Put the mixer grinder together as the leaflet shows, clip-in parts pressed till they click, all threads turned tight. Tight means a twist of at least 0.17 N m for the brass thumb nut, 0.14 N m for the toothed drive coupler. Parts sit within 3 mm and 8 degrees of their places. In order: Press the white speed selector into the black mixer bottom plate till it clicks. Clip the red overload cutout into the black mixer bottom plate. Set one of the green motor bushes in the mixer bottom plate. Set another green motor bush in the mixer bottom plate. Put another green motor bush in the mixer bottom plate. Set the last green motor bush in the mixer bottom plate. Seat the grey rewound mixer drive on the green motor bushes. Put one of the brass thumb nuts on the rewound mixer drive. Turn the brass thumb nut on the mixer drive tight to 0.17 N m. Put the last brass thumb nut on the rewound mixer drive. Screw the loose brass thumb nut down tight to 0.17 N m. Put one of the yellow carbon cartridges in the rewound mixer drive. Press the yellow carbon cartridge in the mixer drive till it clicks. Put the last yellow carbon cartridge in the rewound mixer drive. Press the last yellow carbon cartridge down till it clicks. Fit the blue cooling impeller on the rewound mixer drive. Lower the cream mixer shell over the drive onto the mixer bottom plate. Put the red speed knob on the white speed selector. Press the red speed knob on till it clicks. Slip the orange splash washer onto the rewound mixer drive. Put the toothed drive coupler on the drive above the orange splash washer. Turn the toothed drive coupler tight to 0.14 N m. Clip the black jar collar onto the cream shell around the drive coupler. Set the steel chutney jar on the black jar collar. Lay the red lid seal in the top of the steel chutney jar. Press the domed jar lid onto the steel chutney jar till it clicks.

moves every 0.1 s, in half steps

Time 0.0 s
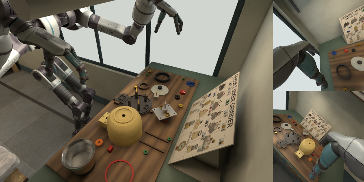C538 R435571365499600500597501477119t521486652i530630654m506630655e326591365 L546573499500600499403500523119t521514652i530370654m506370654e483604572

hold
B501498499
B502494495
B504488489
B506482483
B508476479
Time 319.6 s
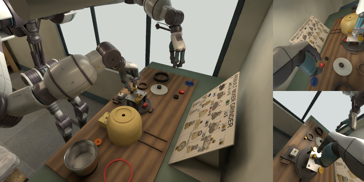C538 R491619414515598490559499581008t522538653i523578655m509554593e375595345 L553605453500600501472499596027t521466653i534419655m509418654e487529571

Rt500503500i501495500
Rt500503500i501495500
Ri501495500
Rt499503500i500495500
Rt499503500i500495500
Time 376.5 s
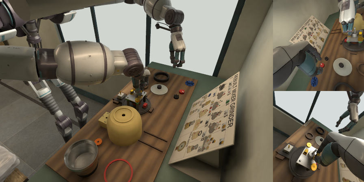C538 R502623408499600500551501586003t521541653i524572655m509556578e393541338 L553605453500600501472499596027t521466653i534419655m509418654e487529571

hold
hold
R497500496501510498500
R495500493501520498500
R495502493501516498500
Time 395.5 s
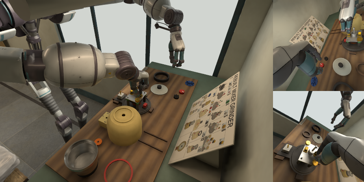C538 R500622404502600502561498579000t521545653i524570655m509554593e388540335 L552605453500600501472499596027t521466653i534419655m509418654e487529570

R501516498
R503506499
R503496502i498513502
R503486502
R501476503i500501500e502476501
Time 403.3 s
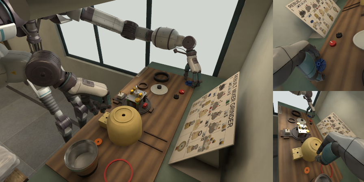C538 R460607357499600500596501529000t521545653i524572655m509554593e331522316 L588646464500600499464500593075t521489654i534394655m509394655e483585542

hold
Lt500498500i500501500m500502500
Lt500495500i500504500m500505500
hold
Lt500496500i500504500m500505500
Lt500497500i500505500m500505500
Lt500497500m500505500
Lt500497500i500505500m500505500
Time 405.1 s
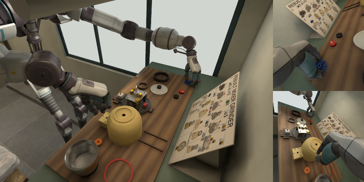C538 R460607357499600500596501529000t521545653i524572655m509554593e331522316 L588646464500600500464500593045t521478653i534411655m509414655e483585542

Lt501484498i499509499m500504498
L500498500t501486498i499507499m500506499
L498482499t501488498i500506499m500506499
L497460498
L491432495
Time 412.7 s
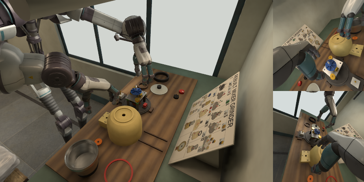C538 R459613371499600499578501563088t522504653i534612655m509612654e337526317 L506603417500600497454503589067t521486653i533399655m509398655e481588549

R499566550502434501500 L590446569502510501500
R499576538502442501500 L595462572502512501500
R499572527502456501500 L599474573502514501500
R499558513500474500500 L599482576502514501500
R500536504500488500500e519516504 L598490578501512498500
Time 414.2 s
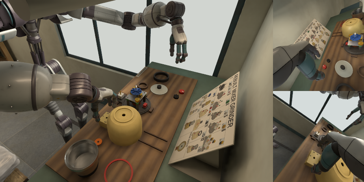C538 R459630379499600500547500588088t522504653i534612655m509612654e350539319 L554595454500600499471501596067t521486653i533399655m509398655e482575564

R500558500
R498572499
R501556498e510522503
R500540500 L500498500500502500500
R500528500
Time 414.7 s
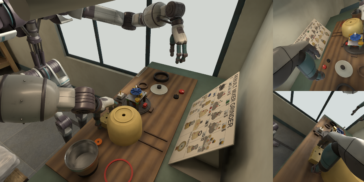C538 R459644379499600500546500589088t522504653i534612655m509612654e353546320 L554595454500600499472501596067t521486653i533399655m509398655e482575564

hold
R500504500
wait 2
Rt500503500i500498500m500496500
Rt500504500i500496500m500495500
Rt500504500m500495500
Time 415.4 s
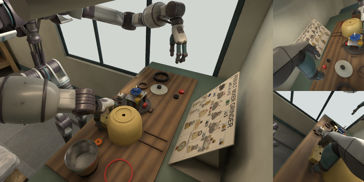C538 R459645379499600500547500589084t522506653i534610655m509609654e353547320 L554595454500600499472501596067t521486653i533399655m509398655e483575564

Rt500504500i500496500m500495500
Rt500504500i500496500m500495500
Rt500504500i500496500m500495500
Rt500504500i500496500m500495500
Rt499504500i500496500m500495500
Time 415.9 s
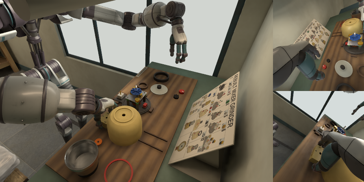C538 R459645379499600500547500589071t522511653i534604655m509602654e353547320 L554595454500600499472501596067t521486653i533399655m509398655e483575564

Rt499504500i500496500m501500500
Rt500504500i500495500m500501500
Rt500504500i500495500
Rt500504500i500495500
Rt500507499m500496499
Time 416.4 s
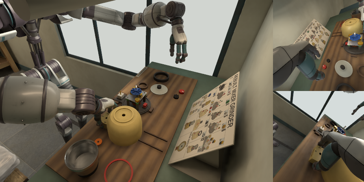C538 R459645379499600500547500588064t521516653i534599655m509601654e353547320 L554595454500600499472501596067t521486653i533399655m509398655e483575564

Rt502527495i499487498m500486497
Rt504545489i498478496m499478495
Rt505549486i498474495m499477494
R500490500t505551484i498472494m499475493
R500472500i498471494m499475493
R503448504
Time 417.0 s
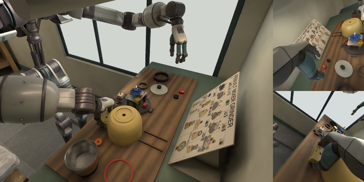C538 R459643379499600500547500588059t522519653i534598655m509598654e352546319 L554595454500600499472501596067t521486653i533399655m509398655e483575564

R502426508m499474493e493460496
R505408519498500499500e495450497
R509392533497500496500e498444499
R514392549497502496500e508446502
R519396564498502495500e518446505
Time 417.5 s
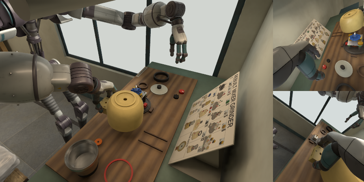C538 R460621385500600499547501588059t522519653i534598655m509598655e352534319 L554595454500600499472501596067t521486653i533399655m509398655e482574564

R522408579498502495500e533448511
R527420591498500495500e546450516
R528436601498500495500e559456522
R531454609498502495500e569460527
R529472608e572464531
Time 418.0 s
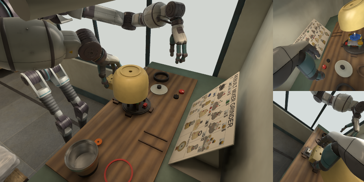C538 R467603408503600498548501588059t522519653i534598655m509598655e364523324 L553596454500600499472501596067t521486653i533399655m509398655e483575564

R529488596498500495500e570470535
R520508575
R512526548
R508526523499502497500
R503516506
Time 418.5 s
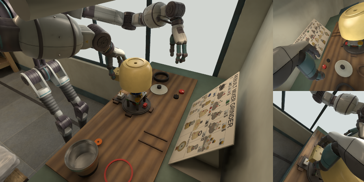C538 R472605424504600497549501587059t522519653i535598655m509598655e378520330 L554596454500600499472501596067t521486653i533399655m509398655e482575564

hold
hold
hold
hold
R500500500499500497500
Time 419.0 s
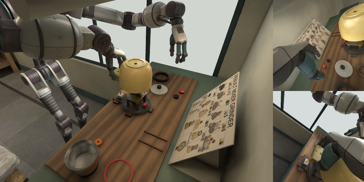C538 R472606425505600497549500587059t522519653i534598655m509598655e378520330 L554595454500600499472501596067t521486653i533399655m509398655e482574564

hold
L500500500
hold
R501508498499500497500
R503522499497500496500
R501548498e510516503
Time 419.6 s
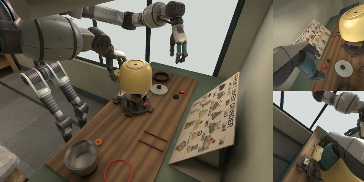C538 R472608424506600496549500587059t522519653i534598655m509598655e378521330 L554595454500600499472501596067t521486653i533399655m509398655e482574564

R500570500e514526503
R500584500e516536504
R500586500e516542504
R500582500e515540506
R498580499e513540505
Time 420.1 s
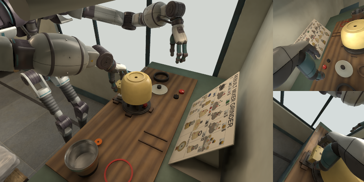C538 R472628424506600496549500587059t522519653i534598655m509598655e382530331 L554595454501600499472501596067t521486653i533399655m509398655e482574564

R498556499e509526505
R500526500e503512502
R500506500e502500501
Re502500501
R500500500
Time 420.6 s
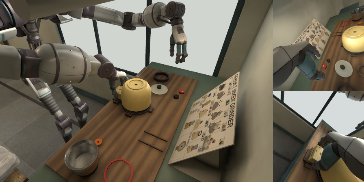C538 R472636424506600496549500587059t522519653i534598655m509598655e383534332 L554596454500600499472501596067t521486653i533399655m509398655e482575564

hold
hold
hold
hold
hold
R499500502
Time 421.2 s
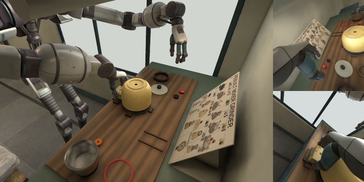C538 R472636424507600496549500587059t522519653i534598655m509598655e383534332 L554595454500600499472501596067t521486653i533399655m509398655e482574564

R499504502499502497500
R499506502
R499508502501500498500i497471494m499474491
R500512500
R500516500
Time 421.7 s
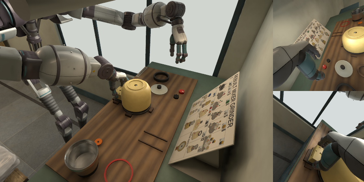C538 R472638425507600497549499587059t522519653i534598655m509598655e383536332 L554595454500600499472501596067t521486653i533399655m509398655e482574564

R500510500499500497500
R500502500
hold
hold
R500504500
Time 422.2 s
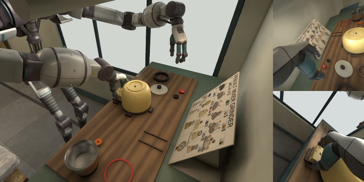C538 R472640425507600497549499587059t522519653i534598655m509598655e383537332 L554595454500600499472501596067t521486653i533399655m509398655e482574564

R500508500
R500510500
R500508500
hold
hold
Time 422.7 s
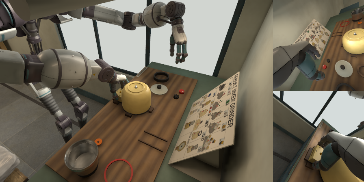C538 R472641425507600496549499587059t522519653i534598655m509598655e384538332 L554595454500600499472501596067t521486653i533399655m509398655e482574564

hold
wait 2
Li500498500m500501500
Lt500506501i498491501m499514494
Lt500516501i493481501m498536475
Lt500524499i491480499m499542454
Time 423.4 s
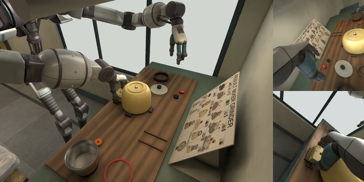C538 R472641425507600496549500587059t522519653i534598655m509598655e384538332 L554595454500600499472501596072t521497655i529383656m507426638e482574564

Lt500521497i492482497m500529449
Li494490497
Lm501502487
Lm501501495
hold
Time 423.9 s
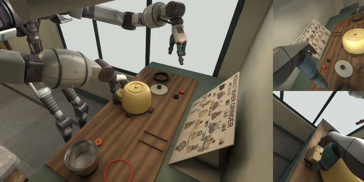C538 R472641425507600496549500587059t522519653i534598655m509598655e384538332 L554595454500600499472501596085t521514652i521370653m509445594e482574564

hold
R500504500500500500500t502527495i498485498m500486496 Lt500490502i500503501
Rt500501500i500499500m500499500 Lt500487502i500507502
Rt500499500i500501500m500501500 Lt500485501i500509502
R498504499 Lt500488500i500510501
Rt500501500i500501500m500501500 Lt500490500i500510500
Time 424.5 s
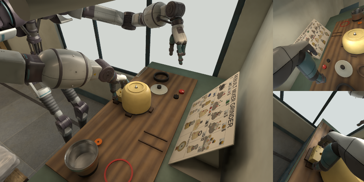C538 R472642425507600496549500587064t521516653i534599655m509600655e384538332 L554595454500600499472501596064t521497653i521381655m509446593e482574564

Rt500501500i500501500m500501500 Lt500490500i500510500
Rt501497500i500505500m500505500 Lt500489500i500510500
Rt501492500i500509500m500509500 Lt500489500i500510500
Rt500490500i499510500m500510500 Lt500490500i500511500
Rt500492500i499509500m500509500 Lt500492500i500511500
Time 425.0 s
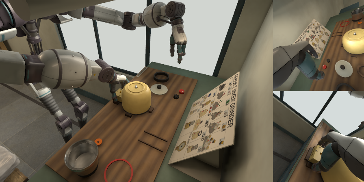C538 R472642425507600496549500587079t522509653i534608655m509609655e384538332 L554595454500600499472501596039t521481653i521397655m509446593e482574564

Ri500504500m500504500 Lt500499500i500511500
Rt500499500i500501500m500500499 Lt500499500i500505500
Ri500498500 Lt500502500
Rm500498500 Lt500496499i500504499m500500499
Lt500499500i500502500m499500500
Li500502500
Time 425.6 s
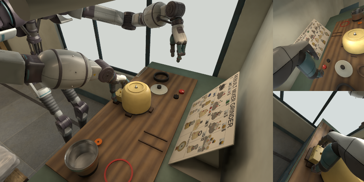C538 R472642425507600496549500587085t522505653i534611655m509611655e384538332 L554595454500600499472501596030t521477653i522408655m508446593e482574564

R500488500e500486500 L509504491500490500500t501495499i501506499m500500498
R500464500e495474497 L525510475500472500500t500499500i500499500m500499500
R502432501e490460494 L537520463500452500500i500498500m500500501
R500410500e483452490 L539536460502436501500
R499394497500504500500e478442490 L534546464501428498500
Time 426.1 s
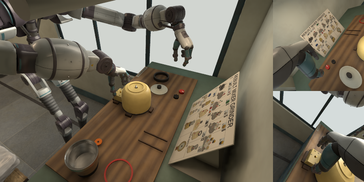C538 R472628425507600496550500587085t522505653i534611655m509610655e382531331 L561601447499600500441499580029t521476653i522408655m508446593e484576559

R499382493502508501500e473432492 L528546470502426497500
R498382476502520501500 L522546478500426496500
R492394449501536503500 L517550482501426498500
R484426418503552504500 L514558483501426498500
R482456394503560504500e411456471 L512556482502426497500e501528441
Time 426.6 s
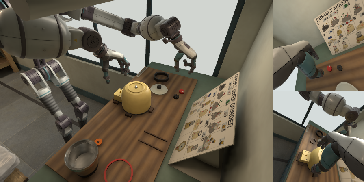C538 R470603413505600496572500569085t522505653i534611655m509610655e369514327 L566613442499600499404499529029t521476653i522408655m508446593e483582549

R479480383503566502500e410474473 L512564484502426497500
R480494384503570502500e414494473 L510572487504428497500
R481498386503572502500e421506477 L507572492503440499500
R480502388503572502500 L503564495503462499500
R480498384503570502500 L503542499501482498500
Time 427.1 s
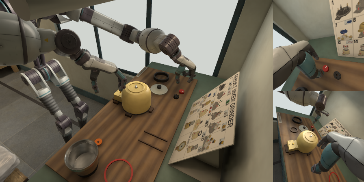C538 R465601384501600498599499515085t522505653i534611655m509610655e348513320 L568629440499600500402499482029t521476653i522408655m508446593e482589534

R479502383503568502500e435518484 L500524500
R479504385502560501500e449516490
R481506398500548500500e457514492
R485520421499534502500e472520493 L499504502
R493528448500522500500e488516498
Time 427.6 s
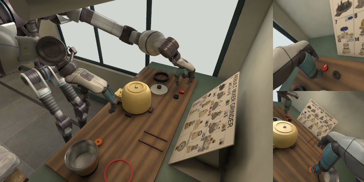C538 R461603359500600500596500472085t522505653i534611655m509610655e335518317 L568631440500600500402500481029t521476653i522408655m508446593e482591534

R498526476500514500500
R498522492
hold
hold
hold
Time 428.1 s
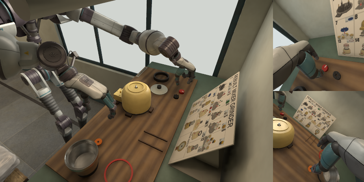C538 R460607357500600500595500468085t522505653i534611655m509610655e334519317 L568631440500600500402500481029t521476653i522408655m508446593e481591533

L502532501
L503560502
L501574503
L501558503
R500498500 L500540500
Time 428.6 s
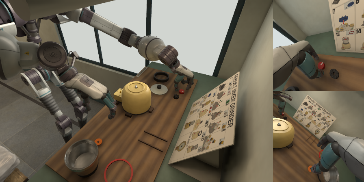C538 R460607357500600500595500468085t522505653i534611655m509610655e334519317 L569644440499600500402499481029t521476653i522408655m508446593e479595533

L499530502
L500514500
L500506500
hold
hold
Li499500500
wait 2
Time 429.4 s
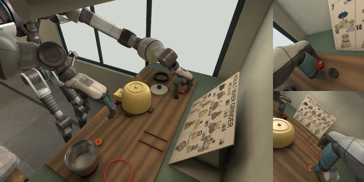C538 R460607357500600500595500468085t522505653i534611655m509610655e334519317 L569646440500600500402500481029t521477653i522408654m508446593e478597533

L500502500e503494502
hold
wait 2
Lt500497500i500502500
Lt500495500i500504500
hold
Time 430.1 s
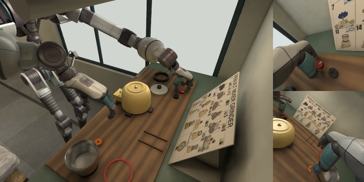C538 R460607357500600500595500468085t522505653i534611655m509610655e334519317 L569646440500600500402500481027t521474653i522408655m508446593e479596533

Lt500496500i501504500
Lt500496500i501505500
hold
L498502499t500496500i500505500
Lt500496500i500506500
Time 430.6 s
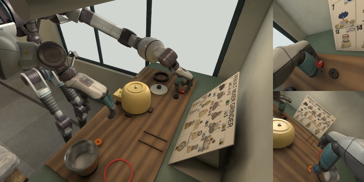C538 R460607357500600500595500468085t522505653i534611655m509610655e334519317 L569646440500600500402500481020t522469653i522411655m508446593e479596533

hold
Lt500496500i501507500
Li501507500
Lt499500500i501508499
Lt500497499i501507498m500500499
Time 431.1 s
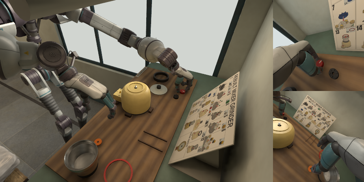C538 R460607357500600500595500468085t522505653i534611655m509610655e334519317 L569646440500600500402500481015t522466654i522415656m508446593e479596533

Lt501491498i502511497m500500496
Lt502485496i502514496
Lm500500496
L498494499i502514497m500500496
L500476500m500500496
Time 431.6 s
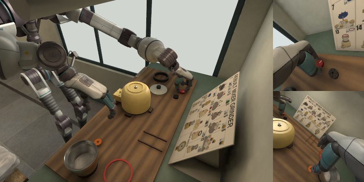C538 R460607357500600500595500468085t522505653i534611655m509610655e334519317 L568646440500600500402500481013t522465653i523417655m508446588e479596533

L502450501t501488497i502512497m500500496
L502424501t501492498i501508498m500500496
L500406500t501494499i501506499m500500496e519464504
L501388498i500506499m500500496e522454501
L498382499500504500500m500499497e524452502
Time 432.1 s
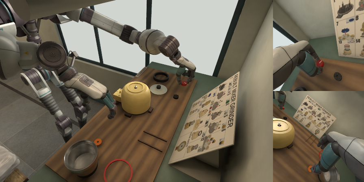C538 R460607357500600500595500468085t522505653i534611655m509610655e334519317 L569627440500600500402500481014t522465653i523416655m508446581e482589534

L486386497500510500500t501492498i501509498e519458506
L462408495502522501500t501490498i501510498m500499499e512470523
L427446487502544501500t501489497i501512497e499492550
L397484484501562503500t501487497i502513497m500499499e488510571
L386504482499570502500t501486496i502514496e482514577
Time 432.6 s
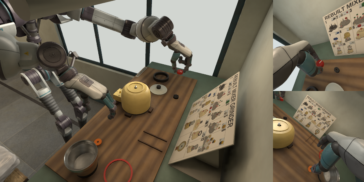C538 R460607357500600501595500468085t522505653i534611655m509610655e334519317 L555608438501600501400500508014t522465653i523417655m508444579e484584543

L393498482499572502500i502514497
L400502483498574503500
L409504483500574504500
L415504484500574504500
L421500486498574503500
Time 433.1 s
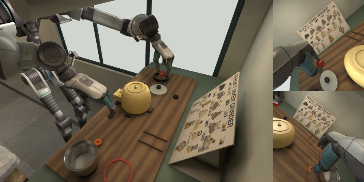C538 R460607357500600500595500468085t522505653i534611655m509610655e334519317 L531608434501600501424500565014t522464653i523416655m508444579e480585557

L423502487498574503500
L424502488498574503500e499490522
L424502485498574503500
L424502485500574504500
L424502485500574504500
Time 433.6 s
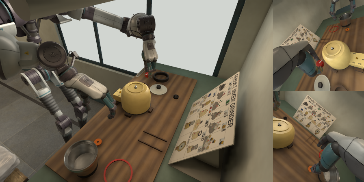C538 R460607357500600500595500468085t522505653i534611655m509610655e334519317 L512608430502600500478500598014t522464653i523416655m508444579e480583562

L421502486500574504500
L417502485500574504500
L410500482501574503500
L402502479501574503500
L399510480501574503500
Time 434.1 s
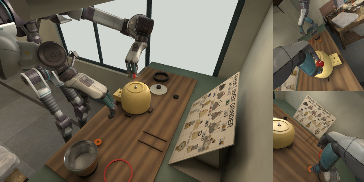C538 R460607357500600500595500468085t522505653i534611655m509610655e334519317 L493608427502600500534499594014t522464653i523416655m508444579e481585554

L401530481500572504500
L415552484501564503500
L447574489501544503500e492528466
L478578495501526503500
L496566500
